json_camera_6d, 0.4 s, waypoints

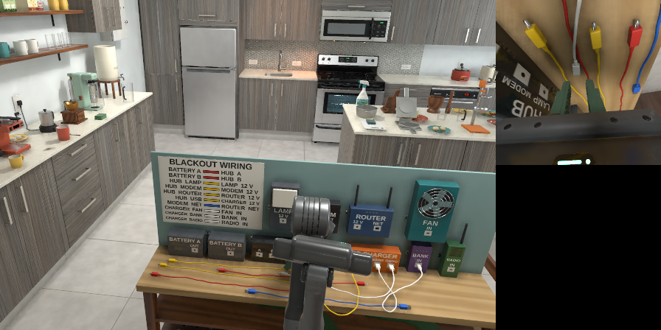R 157 386 1447, -49 72 49, -33 37 -87, 23. Base. Camera 983, 2 -92 -40
{"arm": {"position": [0.157, 0.386, 1.447], "rotation": [0.807, 0.587, -0.060, -0.333, 0.368, -0.868], "gripper": 0.023}, "base": [0.000, 0.000, 0.000]}

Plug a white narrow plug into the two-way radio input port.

{"arm": {"position": [0.152, 0.401, 1.457], "rotation": [0.803, 0.592, -0.071, -0.346, 0.366, -0.864], "gripper": 0.023}, "base": [0.000, 0.000, 0.000]}
